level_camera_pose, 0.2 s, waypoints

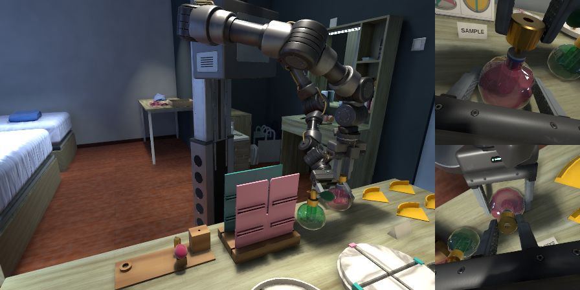R 421 341 752, 0 100 0, 99 0 15, 30. L 420 428 751, 5 37 -93, -100 0 -6, 84. Base. Camera 462, 0 29 96, 100 1 0
R605585438500600500599500515030 L605607438505537407400500494084 B500500500

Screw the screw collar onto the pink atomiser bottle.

R605589438500600500599500515020 L605607438505537407400500494074
